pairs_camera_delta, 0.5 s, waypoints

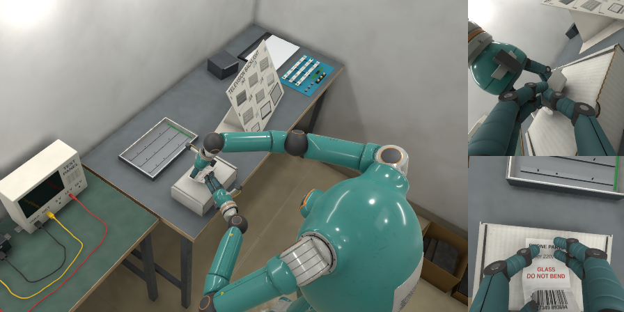R -146 56 1640, -33 43 84, 44 -72 54, 21, tips 0 -18 144, 12 20 146, -12 20 146. L -86 78 1590, -42 -68 60, 47 40 79, 0, tips 0 4 144, 12 -4 146, -12 -4 147. Base. Camera 1386, 9 -64 -76

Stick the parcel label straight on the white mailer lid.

R: position x=+1 y=+3 z=+6 rotation rx=+0.2 ry=+0.5 rz=-0.2 grip=+8 thumb thumb_x=+0 thumb_y=-9 thumb_z=+3 index index_x=+0 index_y=+0 index_z=+0 middle middle_x=+0 middle_y=+0 middle_z=+0 | L: position x=-1 y=+1 z=-3 grip=+4 thumb thumb_x=+0 thumb_y=+9 thumb_z=+0 index index_x=+0 index_y=-9 index_z=+0 middle middle_x=+0 middle_y=-8 middle_z=+0 | base forward=+0 left=+0 turn_left=+0.0
